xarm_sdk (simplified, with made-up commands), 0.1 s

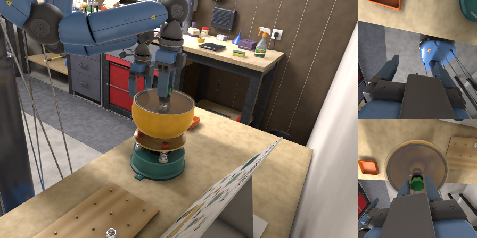R 518 174 270, 0 0 -100, 24 -97 0, 42. L 291 357 142, 0 0 -100, 0 -100 0, 94. Camera 904 -464 572, -40 79 -47, 85 51 12
right.set_servo_cartesian([517.7, 174.0, 270.4, 180.0, 0.2, 13.6])
right.set_gripper_position(379)
left.set_servo_cartesian([291.2, 357.5, 141.5, -179.9, 0.0, 0.0])
left.set_gripper_position(850)

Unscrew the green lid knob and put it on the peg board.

right.set_servo_cartesian([517.8, 174.3, 269.8, 179.9, 0.2, -13.8])
left.set_servo_cartesian([291.2, 357.4, 141.6, -179.9, 0.0, 0.0])
